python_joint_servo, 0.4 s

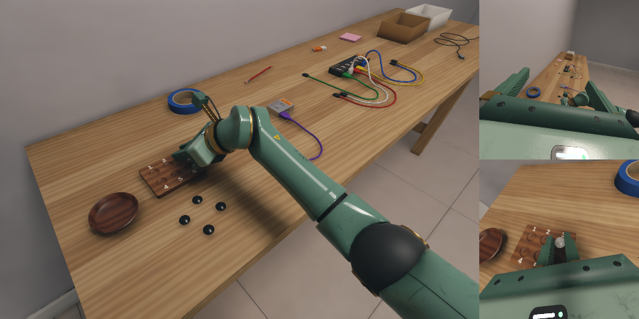R joints 68 -9 -48 58 -141 64 -47, 631 182 35, 27 75 -60, 94 -34 0, 20. L joints 51 54 20 134 -126 86 -14, 481 291 412, 85 -52 -7, -53 -85 -9, 110. Torso joints 212. Camera 205 7 447, 71 6 -70, 9 -100 0
right.servo_j([1.181, -0.161, -0.829, 1.016, -2.454, 1.110, -0.816])
right.gripper.move(0.020)
left.servo_j([0.889, 0.938, 0.352, 2.346, -2.192, 1.504, -0.241])
left.gripper.move(0.110)
torso.move(0.212)

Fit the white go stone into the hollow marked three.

right.servo_j([1.174, -0.164, -0.830, 1.009, -2.452, 1.099, -0.821])
right.gripper.move(0.000)
